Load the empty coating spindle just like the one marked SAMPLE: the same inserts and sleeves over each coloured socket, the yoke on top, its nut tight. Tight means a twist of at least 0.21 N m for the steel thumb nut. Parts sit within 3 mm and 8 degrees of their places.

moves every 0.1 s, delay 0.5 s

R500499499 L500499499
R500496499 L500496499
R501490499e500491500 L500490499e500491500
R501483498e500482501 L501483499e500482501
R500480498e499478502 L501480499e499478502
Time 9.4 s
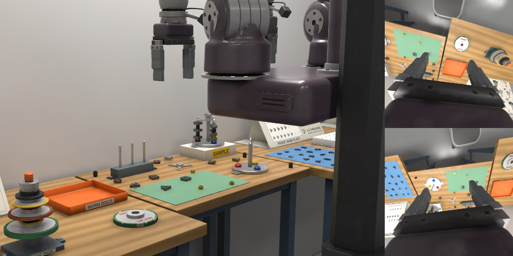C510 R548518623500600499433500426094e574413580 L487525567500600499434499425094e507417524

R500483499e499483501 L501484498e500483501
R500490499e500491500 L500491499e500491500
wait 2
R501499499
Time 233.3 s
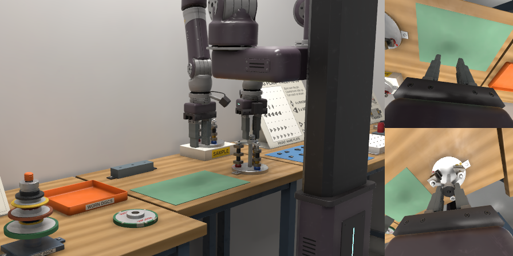C510 R549583675500600500592500540029e539457681 L505581636501600500429500429039e501455648

R501499499500537500500
R501500499500547500500
R501500499500552500500
R501500499500553500500
R501500499500553500500
R501500499500552500500
R501500499500552500500
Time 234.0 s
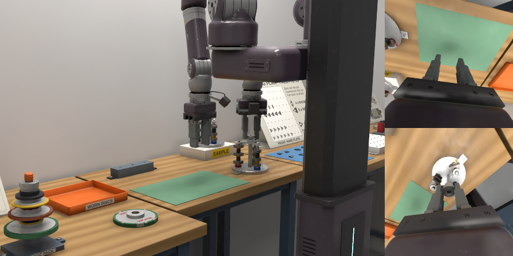C510 R549583675500600500600500491029e539457681 L505581636501600500429501429039e501455648

R501499499500553501500
R502500499500553501500
R502500499500553500500
R502500499500553500500
R502500499499553500500
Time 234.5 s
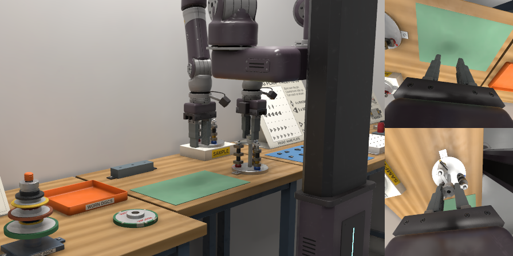C510 R549583675500600500541500409029e538457681 L505581636501600500429500429039e501455648

R502500499499552500500
R502500498499552500500
R501500498499553500500
R501500498499553501500
R501500498499553501500
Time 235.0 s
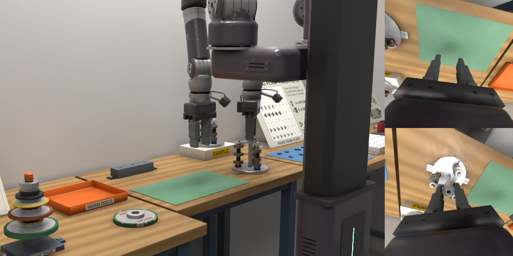C510 R549583676500600500456500410029e539457681 L505581636501600500429501429039e501455648

R501499498499552501500
R501499498499552501500
R501499498500551501500
R501499499500540500500
R501500499500526500500
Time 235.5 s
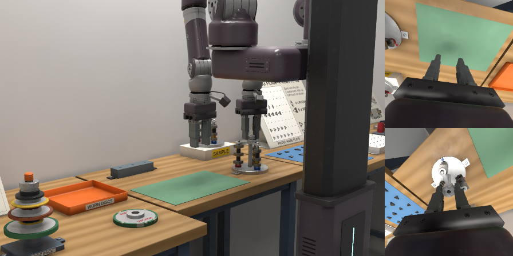C510 R549583676500600500401500485029e538457681 L505581636501600500429500429039e501455648

R501499499500495500500
hold
hold
hold
hold
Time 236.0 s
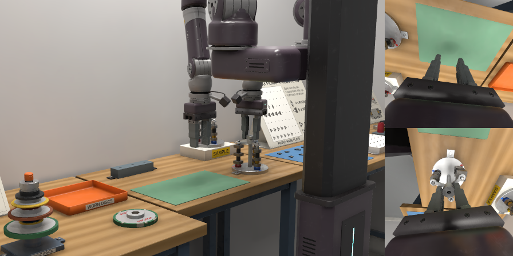C510 R549583675500600500417500556029e538457681 L505581636501600500429501429039e501455648

R501499499500504500500
R501499499500511500500
R501499499500516500500
R501499500500516500500
R501499499500500500500
hold
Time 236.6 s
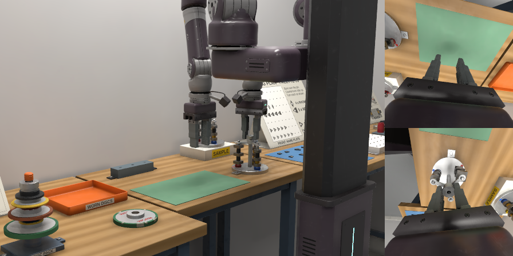C510 R549583675500600500412500548028e538457681 L505581636501600500429501429039e501455648

hold
hold
hold
R501499499500500500510
hold
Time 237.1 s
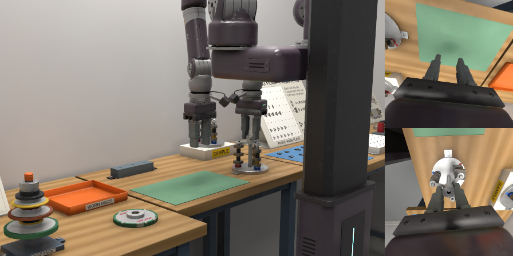C510 R549583675500600500418500557028e538457681 L505581636501600500429500429039e501455648

R500498499
R500494499
R501488500
R504484505
R509482512500499500506
R518484523
R525488533501500500500
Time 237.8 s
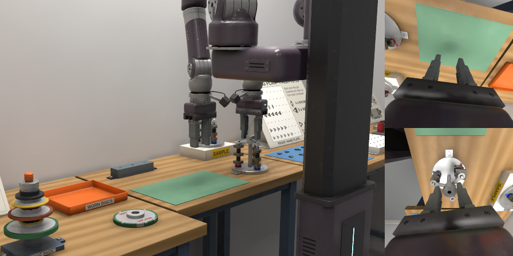C510 R549582675500600500418500557038e538456681 L505581636501600500429500429039e501455648

R529491539
R529493539
R526495533
R521497527
R514498518
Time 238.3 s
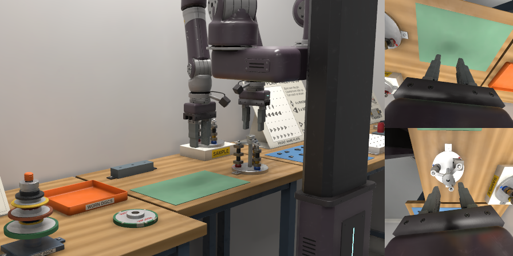C510 R554574682500600499417500556044e549448691 L505581636501600500429501429039e501455648

R508499510
R504499504
R501499501
hold
hold
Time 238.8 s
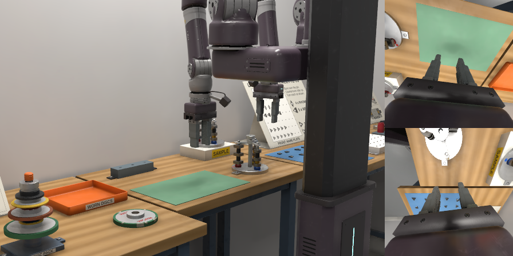C510 R567572700499600500418499557044e567445703 L506581636501600500429500429039e501455648

hold
hold
hold
hold
hold
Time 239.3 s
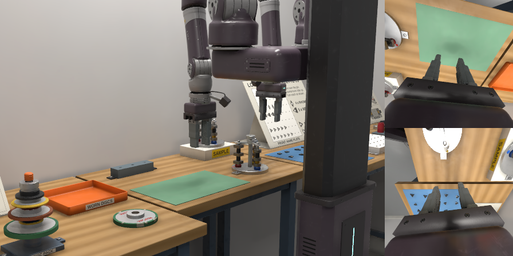C510 R568572702500600500418500557044e568445704 L505581636501600500429500429039e501455648

hold
hold
hold
hold
hold
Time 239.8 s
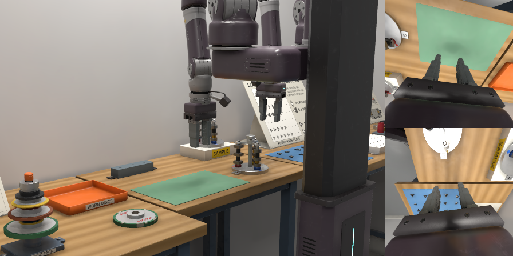C510 R568572702500600500418500557044e568445704 L505581636501600500429500429039e501455648

hold
hold
hold
hold
hold
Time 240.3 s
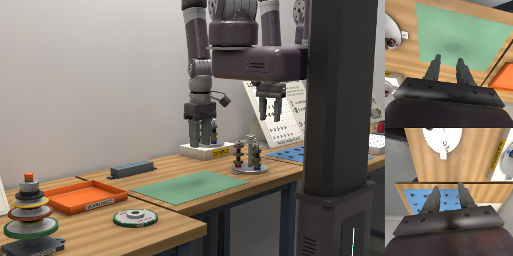C510 R568572702500600500418500557044e568445704 L505581636501600500429500429039e501455648

done
